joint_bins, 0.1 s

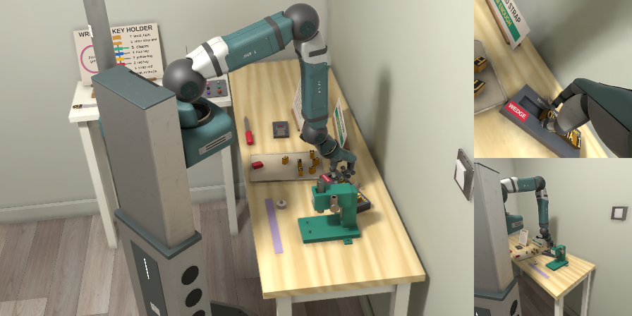R joints 24 67 112 -33 -5, 494 -178 48, -7 -2 -100, 94 -34 -6, 9, tips 15 28 125, 16 61 126, 6 43 69. Torso joints 817. Base. Camera -763 -1200 1275, 52 64 -57, 74 -67 -7

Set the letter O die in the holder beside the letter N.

128 130 129 122 128 0 128 128 128 128 128 128 128 128 128 128 128 128 128
